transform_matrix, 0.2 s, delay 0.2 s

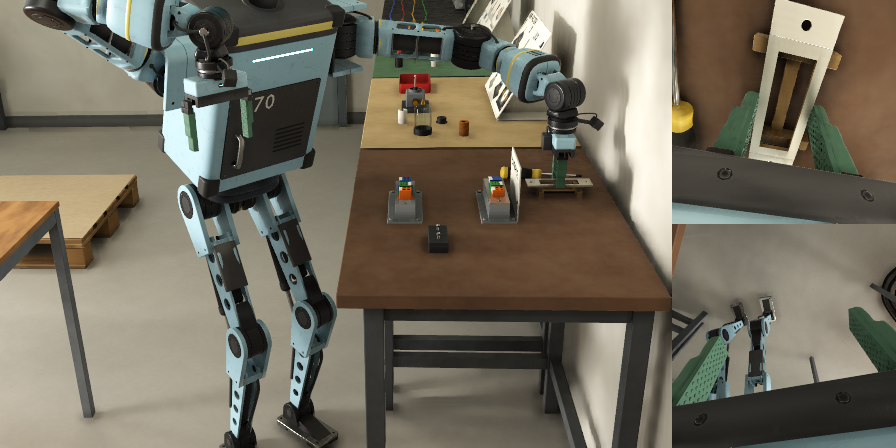R 381 -322 278, 0 0 -100, 0 -100 0, 110. L 581 480 36, -1 1 -100, 72 -69 -1, 45. Base. Camera 1717 -1111 758, -72 57 -40, 63 77 -3
right matrix: 1.000 0.000 0.000 0.381 0.000 -1.000 0.000 -0.322 0.000 0.000 -1.000 0.278; gripper: 0.110
left matrix: 0.693 0.721 -0.006 0.581 0.721 -0.693 0.008 0.480 0.002 -0.010 -1.000 0.036; gripper: 0.045
base: 0.000 0.000 0.000

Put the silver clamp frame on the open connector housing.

right matrix: 1.000 0.000 0.001 0.380 0.000 -1.000 0.000 -0.322 0.001 0.000 -1.000 0.278
left matrix: 0.693 0.721 -0.006 0.581 0.721 -0.693 0.009 0.481 0.002 -0.010 -1.000 0.073; gripper: 0.035
